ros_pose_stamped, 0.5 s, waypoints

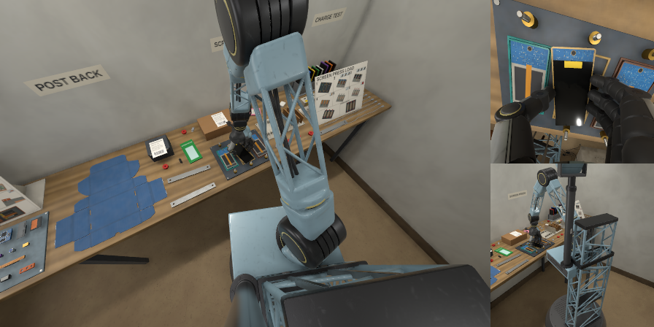R 578 142 40, 0 1 -100, 52 -85 -1, 61, tips 0 -44 176, 30 41 178, 0 40 178, -30 40 178. Base. Camera 8 194 805, 52 -7 -85, -14 -99 0
pose: {position: {x: 0.5777, y: 0.1423, z: 0.0398}, orientation: {x: -0.963, y: -0.271, z: -0.001, w: 0.006}}
gripper: {position: 0.0607}
thumb: {thumb_x: 0.0000, thumb_y: -0.0438, thumb_z: 0.1759}
index: {index_x: 0.0303, index_y: 0.0405, index_z: 0.1782}
middle: {middle_x: 0.0000, middle_y: 0.0402, middle_z: 0.1780}
ring: {ring_x: -0.0303, ring_y: 0.0399, ring_z: 0.1779}
base: {forward: 0.0000, left: 0.0000, turn_left: 0.000}

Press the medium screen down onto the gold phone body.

pose: {position: {x: 0.5764, y: 0.1311, z: 0.0373}, orientation: {x: -0.980, y: -0.197, z: -0.001, w: -0.002}}
gripper: {position: 0.0460}
thumb: {thumb_x: 0.0000, thumb_y: -0.0407, thumb_z: 0.1751}
index: {index_x: 0.0303, index_y: 0.0385, index_z: 0.1782}
middle: {middle_x: 0.0000, middle_y: 0.0390, middle_z: 0.1779}
ring: {ring_x: -0.0303, ring_y: 0.0386, ring_z: 0.1779}
